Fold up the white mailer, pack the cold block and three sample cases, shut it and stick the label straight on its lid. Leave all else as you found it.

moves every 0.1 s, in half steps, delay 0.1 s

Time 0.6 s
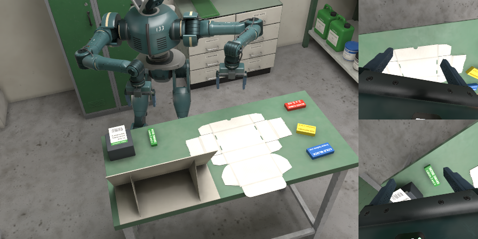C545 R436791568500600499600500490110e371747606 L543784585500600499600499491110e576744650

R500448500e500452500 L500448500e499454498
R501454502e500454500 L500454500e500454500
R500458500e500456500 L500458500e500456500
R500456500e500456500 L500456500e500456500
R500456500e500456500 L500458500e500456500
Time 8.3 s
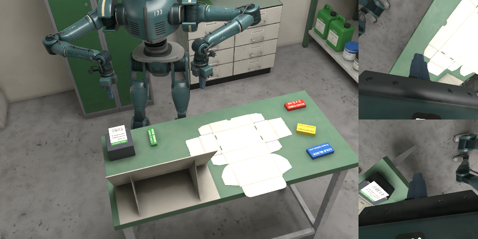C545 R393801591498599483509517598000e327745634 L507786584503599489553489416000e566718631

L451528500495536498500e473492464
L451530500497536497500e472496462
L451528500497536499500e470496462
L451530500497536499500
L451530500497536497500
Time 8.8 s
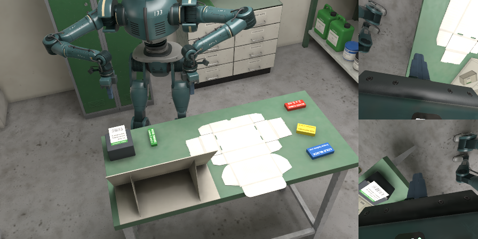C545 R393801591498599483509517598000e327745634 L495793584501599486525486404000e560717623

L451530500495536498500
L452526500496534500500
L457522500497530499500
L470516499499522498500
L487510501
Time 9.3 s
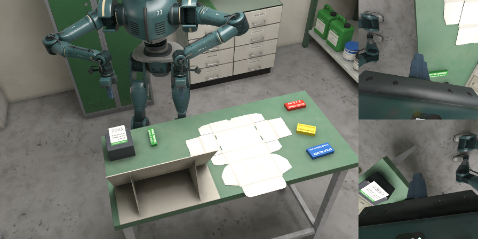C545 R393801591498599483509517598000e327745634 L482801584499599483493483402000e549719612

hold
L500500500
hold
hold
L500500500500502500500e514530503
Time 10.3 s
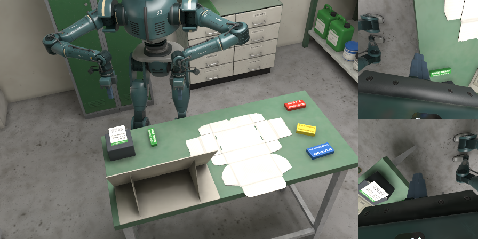C545 R393801591498599483509517598000e327745634 L482801584499599483491483402000e552730612

L500500500e507554508
L498500501499500503500e504558509
Le504546509
hold
hold
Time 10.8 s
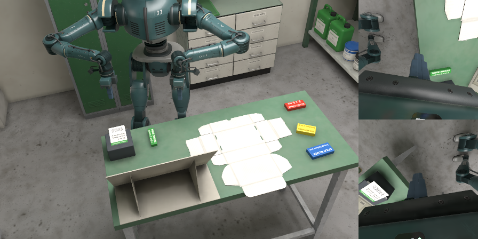C545 R393801591498599483509517598000e327745634 L482801584498598483492482402000e554744614

hold
hold
B501502502
B503506505
B505511508
B508516512
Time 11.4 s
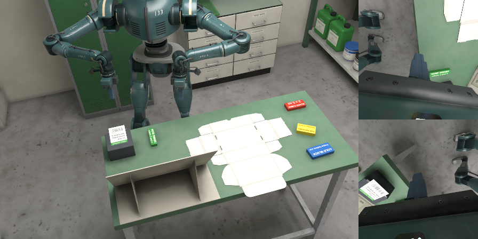C545 R395801590499599483508517598000e328745633 L484801583499598482493482402000e555744614

B510520515
B511524518
B512528521
B514531524
L502500499 B516533525
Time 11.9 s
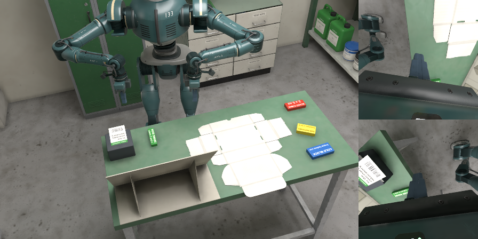C545 R414801581500599483501517599000e342745620 L503801580500598482499482402000e570744615

B517535527
B517537528
B517538529
B517539529
B518539530
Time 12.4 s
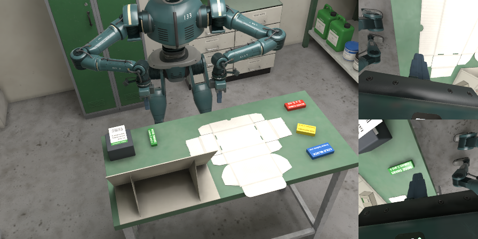C545 R448801566502599483490517598000e374745596 L536801575502598482510482402000e601744619

B517538529
B517537528
B516535526
B515533525
B514530523
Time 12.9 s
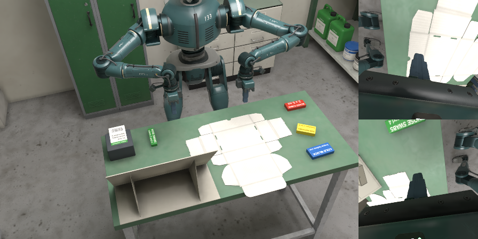C545 R479801557503599484480517597000e403745579 L566801575503598483520482404000e626744625

B512527521
B511523518
B509519514
B507514511
B505510508
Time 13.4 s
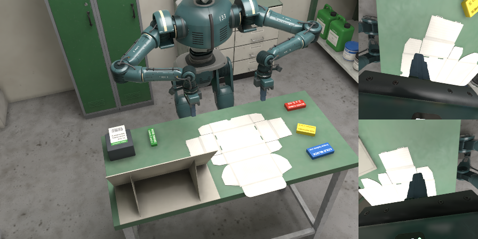C545 R497801553504599484474517595000e419745571 L583801576504598483526482405000e640744630

B503505505
hold
hold
hold
hold
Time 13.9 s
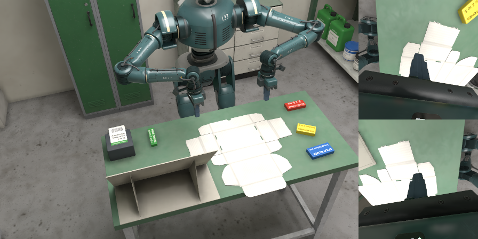C545 R500801553504599484473517595000e423745569 L586801577505598483527482405000e643744631

hold
R497520499498502505500 L502520499502500495500
R495544498496502512500 L506542500504498488500
R494570496495504519500 L510568498505498481500
R491584495494506524500 L512582497507498475500
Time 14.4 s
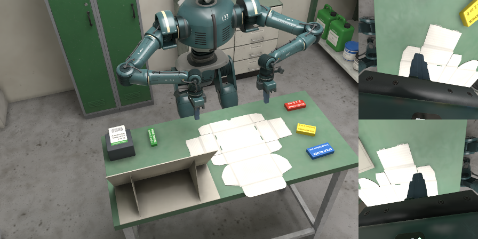C545 R500810552496598481473517595000e427749567 L587809577513598486526483405000e641747628

R491582495494506522500 L510582498507498475500
R492568497494504517500 L508568499504498479500
R495550498496502512500 L504548500501498487500
R497536499 L503534501
R500526500499500503500 L502526499
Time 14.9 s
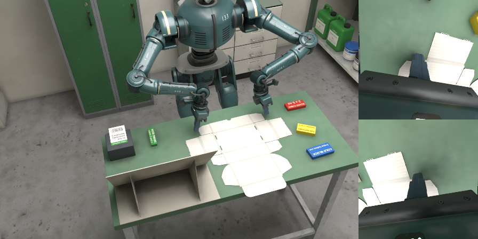C545 R498825551481596478474517595000e434756566 L589825576528596490526482405000e635754621

R501522502 L498524501500500500500
R510514503 L490514497
R519506505 L481506497
R526506507 L472506494
R527506509501500497500e523502493 L472506494e484502481
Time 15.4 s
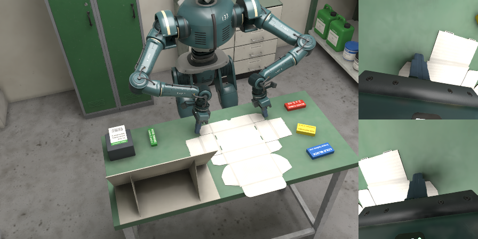C545 R500829552479595477474517595000e438758565 L587828576529595490526482405000e632757619

R520504513 L474506500
R518504519 L473504507
R517504528 L470504516
R514504535 L467504526501502508500
R513504538 L468504528
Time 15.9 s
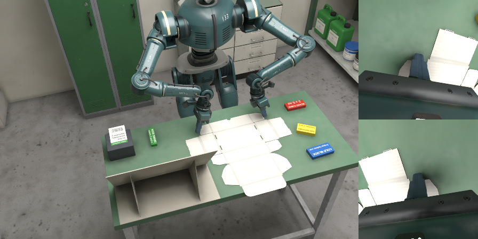C545 R500828553477594476475519595000e439758564 L587828577532594490526481405000e632756618

R513502533505496491500 L468504523
R517498526 L471498514
R518490519 L473490509
R520482513 L477482501
R523474508504496490500 L477476496498504512500
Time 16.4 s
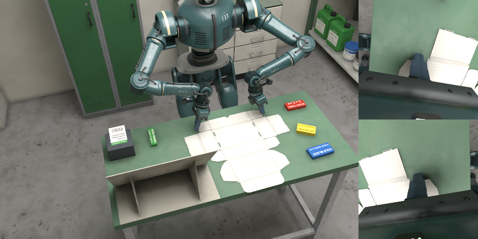C545 R498828557477594476475518595000e438758565 L585827582532594492527483405000e632757619

R525474507507494480500 L476476494496504521500
R525474509509492468500 L474474493491506532500
R532476511510492461500 L467474492490508539500
R539478512511492463500 L459478488490508539500
R554484517507494474500 L443484486492506529500
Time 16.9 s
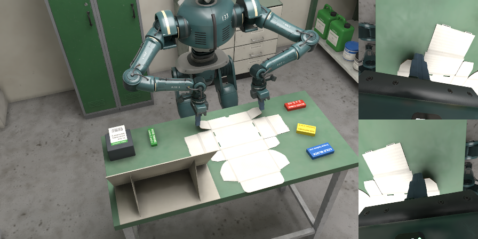C545 R504821559500598482474517595000e429755568 L580820580509598485526483405000e638754626

R555486515 L445486485
R563494518 L438492484
R562504516502500499500e562510477 L437504482e455510447
R553516515 L447516485
R541524512 L459526488
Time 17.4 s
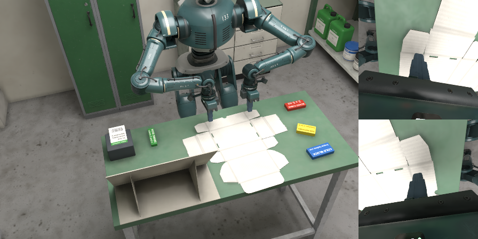C545 R519820563504599483474517595000e442758563 L565820576505598483526483405000e629757616

R527530509 L472530494500500500500
R517524504 L481524497
R498500501 L502500499
R481476495 L519476505
R461466488 L541466512
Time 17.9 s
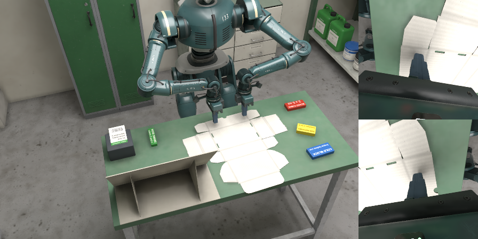C545 R522823564504599483474517595000e446761563 L562823575505599483526483405000e626759613

R445470485 L555470515
R441476481 L559476513
R447482476 L558480505
R467486459 L549486483
R487490441 L541490456
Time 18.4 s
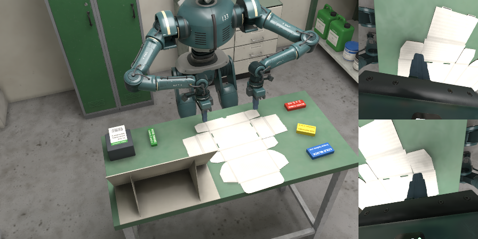C545 R508816557505599483474517595000e431754567 L577816577505598483526483405000e637753624

R500490418 L541490430
R504490402e514482488 L548490414e493482483
R505490395e520482486 L551490406e489482478
R503488395 L551488406e483490472
R502488398 L548488410e480492471
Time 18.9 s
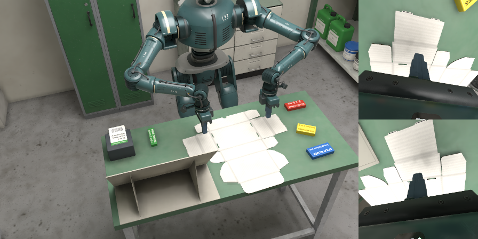C545 R508814535504599484474516595000e433751565 L588813557505599484526483405000e636749621

R503490406 L543490418497500499500e481490473
R502494428 L535492437
R502494450497500499500 L526494457
R500496474 L513496478
hold
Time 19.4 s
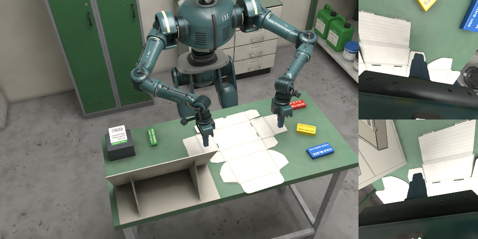C545 R509811515505599484474517595000e441749562 L598811540505599484526483405000e631748614

hold
hold
hold
R494506517500500504500 L495506519501498497500
R486512536499500507500 L488512539502498495500
R478520558497500510500 L480520562503498490500
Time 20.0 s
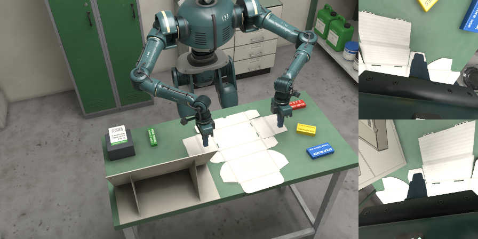C545 R508812517503599483473517595000e441749562 L597812543506598484527483405000e631748615

R471524574496500512500 L474526579504496488500
R468528586495500515500 L471530594505496485500
R465530589495500515500 L470528598505494485500
R463532590497502514500e479510513 L468530599507494484500
R466530587497502514500e484506509 L469530596507496486500
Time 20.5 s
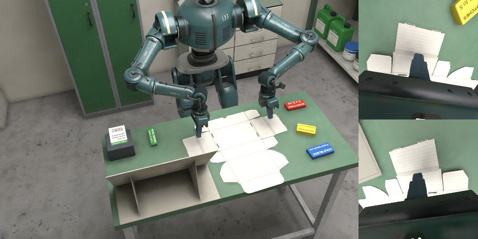C545 R499820541490597478472518594000e432752566 L589819568520597488529482406000e635752620

R471524574497500514500e491508506 L474526581506496487500
R478520558498500512500 L481522566504496490500
R486522536 L487520542
R494526517 L492524523501500497500
R500524504501500502500 L497524508
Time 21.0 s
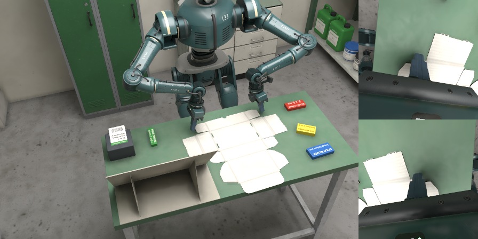C545 R494826554483596476471518594000e430755567 L584825582528596491530483406000e634756620

R501522502 L498524501
R510512503 L491514495e491502488
R517506506 L483506494
R527506509 L473506491501500502500
R529504508 L470506490
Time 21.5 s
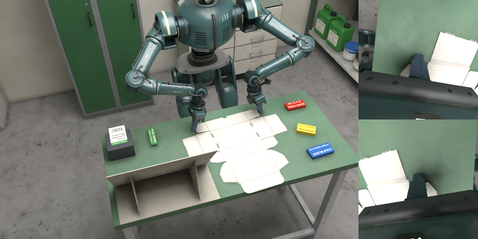C545 R495829555480595476471517594000e434757566 L582828583530595492530483406000e631757618

R526500507 L475500491
R525494507 L475494491
R525486507 L475486491
R526480507 L475480491
R525480507503496486500 L475480491494504513500
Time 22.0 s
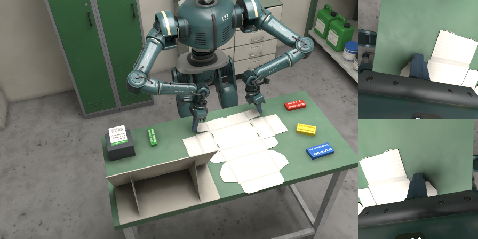C545 R496827555478595476471517594000e435757566 L582826582532595493530483406000e630757617

R524480506505494481500 L475480491493504520500
R525480507508494471500 L475480491490506530500
R526482507512492465500 L473482491488508535500
R534484510512494470500 L465484488491506532500
R542486513508496477500 L458486487494504524500
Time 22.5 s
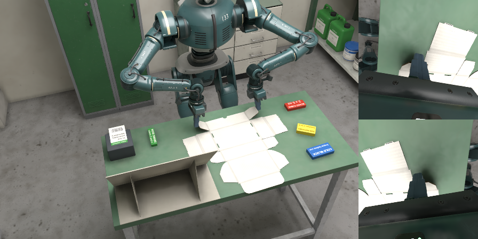C545 R499821556497598481471517594000e428754568 L579820581514598486530482406000e635755622

R552490516504496488500 L446490483
R559492518 L441494481498502505500
R561500519e555508476 L441500481
R556510516 L446510483
R544518513 L455518485
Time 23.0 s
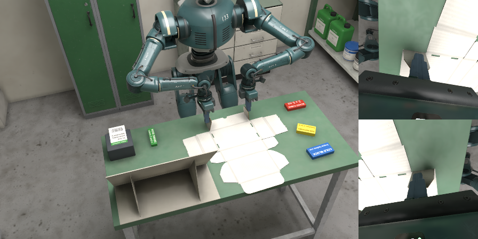C545 R513819560505598483470517594000e435756565 L565819577506598484530483406000e630756616

R532526511501500497500 L466526490
R523528508 L476528494
R515522505 L485522495
R498498501500500500500 L502498499e502492499
R481474495 L519474505
